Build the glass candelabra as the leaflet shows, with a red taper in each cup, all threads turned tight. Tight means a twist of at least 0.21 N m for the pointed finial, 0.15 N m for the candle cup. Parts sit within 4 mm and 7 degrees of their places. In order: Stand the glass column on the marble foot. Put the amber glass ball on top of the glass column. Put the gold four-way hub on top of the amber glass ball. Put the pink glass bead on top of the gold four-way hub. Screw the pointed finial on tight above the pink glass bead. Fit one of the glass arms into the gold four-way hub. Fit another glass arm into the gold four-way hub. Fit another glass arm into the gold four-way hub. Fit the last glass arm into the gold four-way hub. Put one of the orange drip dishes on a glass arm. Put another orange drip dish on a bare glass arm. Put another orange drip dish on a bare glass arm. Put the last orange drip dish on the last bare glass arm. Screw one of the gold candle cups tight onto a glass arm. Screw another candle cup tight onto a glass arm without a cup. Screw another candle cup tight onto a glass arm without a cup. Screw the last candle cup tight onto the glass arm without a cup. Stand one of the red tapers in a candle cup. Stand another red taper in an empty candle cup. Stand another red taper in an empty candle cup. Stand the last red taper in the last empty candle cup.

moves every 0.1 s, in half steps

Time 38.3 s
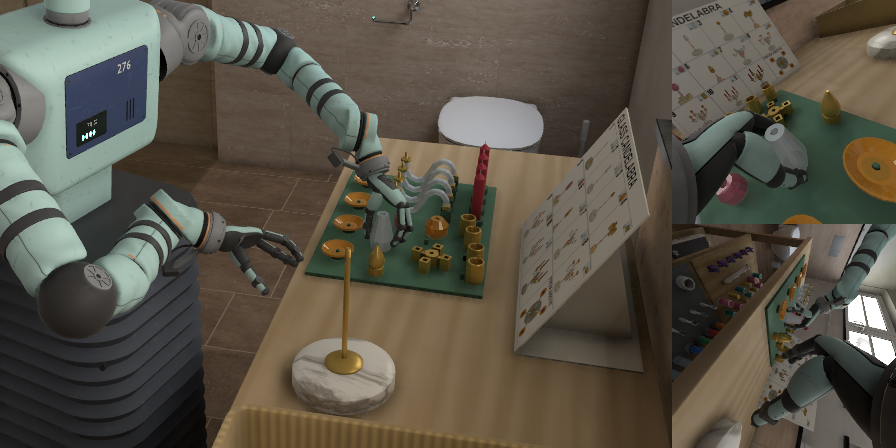C529 R481683545573558464548493587079t513493604i518584606m503586605e425646468 L526697600482593467412500547039t513488605i520436606m505437605e471636683

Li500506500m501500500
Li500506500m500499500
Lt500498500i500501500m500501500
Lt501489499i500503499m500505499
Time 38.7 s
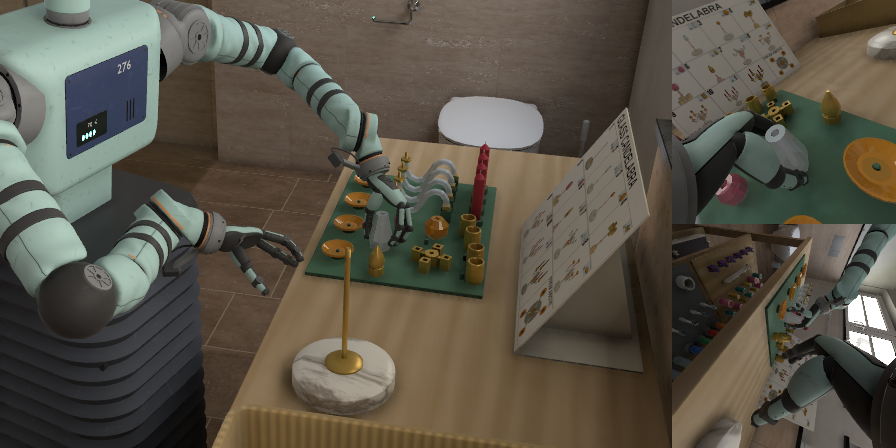C529 R481683545573558464548493587079t513493604i518584606m503586605e425646468 L526697600482593467412500547038t513490605i520441606m505438605e471636683

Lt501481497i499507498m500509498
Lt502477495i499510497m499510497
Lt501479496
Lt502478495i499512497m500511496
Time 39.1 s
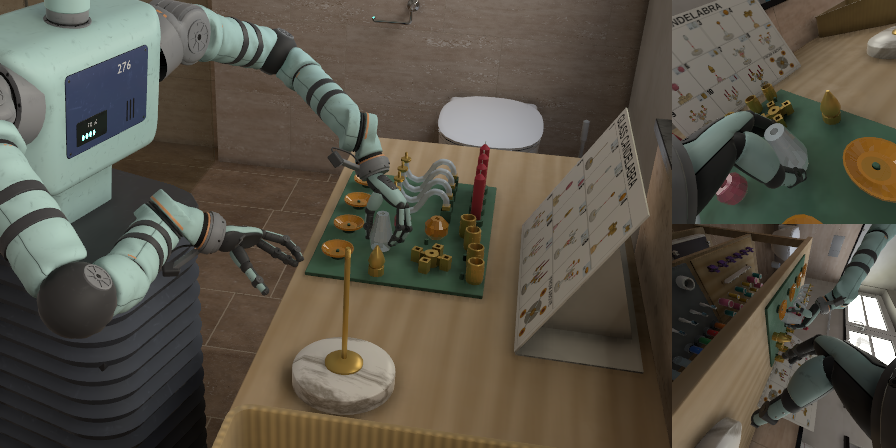C529 R481683545573558464548493587079t513493604i518584606m503586605e425646468 L526697600482593467412500547034t513486604i520440605m505440605e471636683

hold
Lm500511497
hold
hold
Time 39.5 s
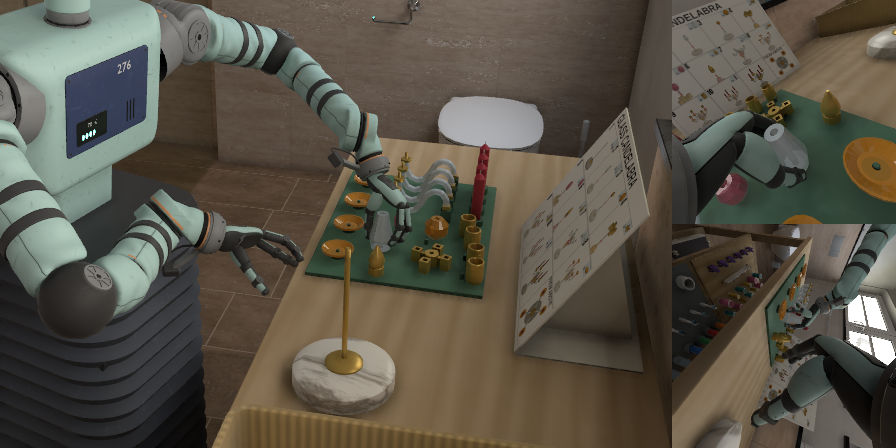C529 R481683545573558464548493587079t513493604i518584606m503586605e425646468 L526697600482593467412500547033t513487605i521441605m505441605e471636683

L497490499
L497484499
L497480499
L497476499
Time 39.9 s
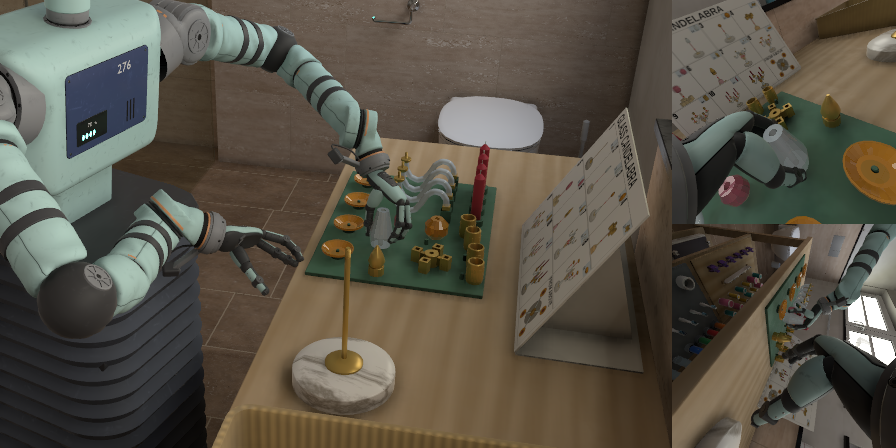C529 R481683545573558464548493587079t513493604i518584606m503586605e425646468 L526695600482593467412500547033t513487605i521441605m505441605e472635684

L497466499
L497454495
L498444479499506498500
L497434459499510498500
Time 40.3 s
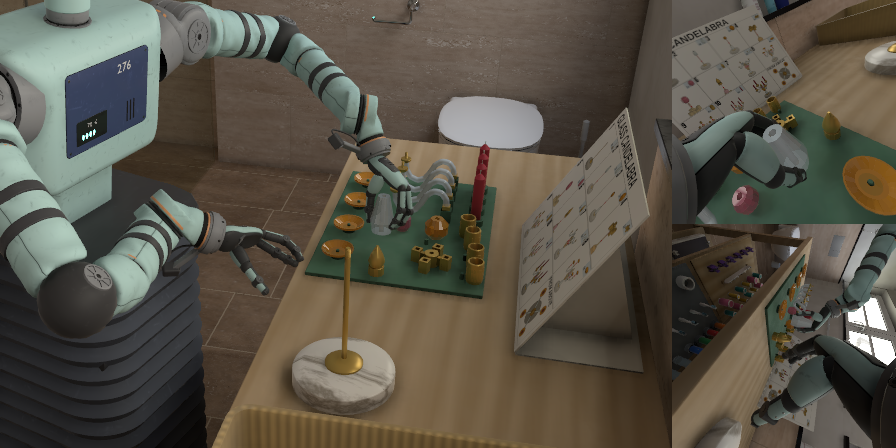C529 R481683545573558464548493587079t513493604i518584606m503586605e425646468 L526686598482593467413500549033t513487605i521441605m505441605e474630684

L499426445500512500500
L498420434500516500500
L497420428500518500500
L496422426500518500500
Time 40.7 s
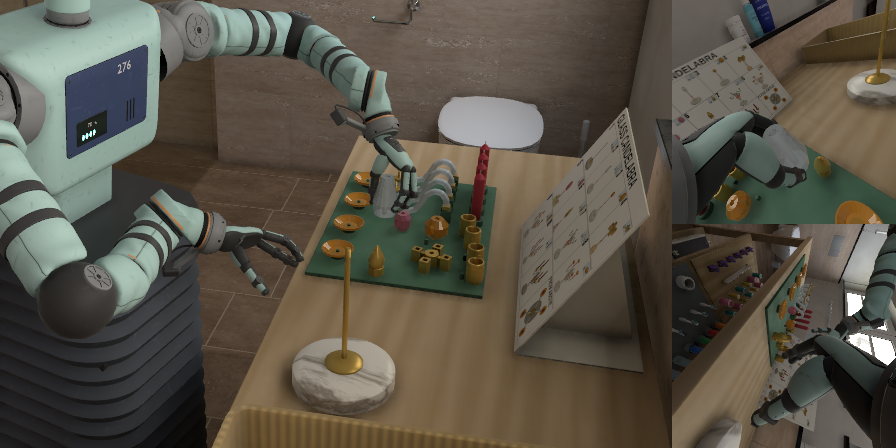C529 R481683545573558464548493587079t513493604i518584606m503586605e425646468 L525670584479593470419500558033t513487605i521441605m505441605e483626677

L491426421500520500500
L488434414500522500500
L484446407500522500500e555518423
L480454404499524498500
